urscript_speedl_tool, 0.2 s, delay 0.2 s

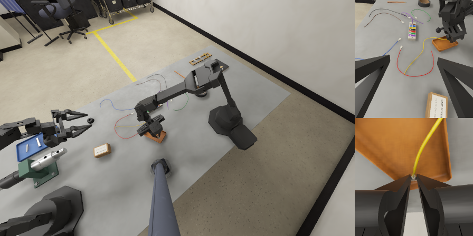R -108 627 242, 31 88 -36, 76 0 65, 9. L -408 467 254, 67 54 50, 60 -1 -80, 66. Camera 652, 0 87 50, 100 0 0

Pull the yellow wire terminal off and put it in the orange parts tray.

speedl(in_tool([0.000, 0.000, 0.000, 0.02, -0.02, 0.00]), a=5) # right
rq_move(255) # right
speedl(in_tool([0.000, 0.000, 0.000, 0.00, 0.00, 0.00]), a=5) # left
rq_move(0) # left
